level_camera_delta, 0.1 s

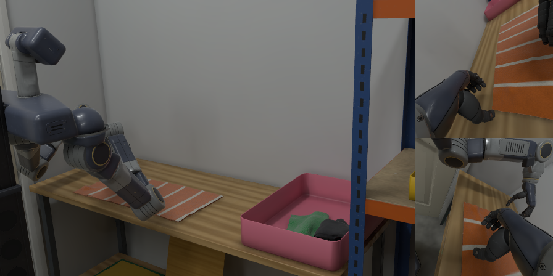R -425 637 1757, -3 100 4, -48 -5 88, 57, tips 15 11 125, 21 83 126, 4 83 125, -13 84 122, -28 86 109. L -416 638 1994, 9 100 0, -99 9 8, 58, tips 15 -10 125, 21 -83 125, 4 -83 125, -13 -84 122, -27 -86 109. Base. Camera 1522, -1 28 96, 100 5 0

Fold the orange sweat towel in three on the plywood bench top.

R496501503500498500501t500499500i500500500m500500500r500500500l500500500 L500501500500502500501t500500500i500500500m500500500r500500500l500500500 B500500500
